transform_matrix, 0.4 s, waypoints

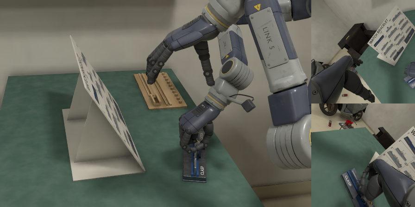R 405 154 60, 2 -3 -100, 82 57 0, 0, tips 18 39 106, 20 51 107, 6 44 69, -10 41 61, -21 40 55. L 437 322 341, 0 0 -100, -100 0 0, 96, tips 15 12 123, 21 -106 124, 4 -106 125, -13 -107 122, -28 -104 102. Base. Camera 370 1132 676, 13 -89 -44, -99 -16 3
right matrix: -0.566 0.824 0.020 0.405 0.824 0.566 -0.026 0.154 -0.033 0.002 -0.999 0.060; gripper: 0.000; thumb: 0.018 0.039 0.106; index: 0.020 0.051 0.107; middle: 0.006 0.044 0.069; ring: -0.010 0.041 0.061; little: -0.021 0.040 0.055
left matrix: -0.001 -1.000 0.002 0.437 -1.000 0.001 -0.002 0.322 0.002 -0.002 -1.000 0.341; gripper: 0.096; thumb: 0.015 0.012 0.123; index: 0.021 -0.106 0.124; middle: 0.004 -0.106 0.125; ring: -0.013 -0.107 0.122; little: -0.028 -0.104 0.102
base: 0.000 0.000 0.000

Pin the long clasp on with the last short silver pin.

right matrix: -0.566 0.824 0.020 0.405 0.824 0.566 -0.025 0.155 -0.033 0.002 -0.999 0.055; thumb: 0.018 0.041 0.104; index: 0.020 0.049 0.105; little: -0.021 0.040 0.056
left matrix: -0.001 -1.000 0.002 0.437 -1.000 0.001 -0.001 0.322 0.001 -0.002 -1.000 0.341
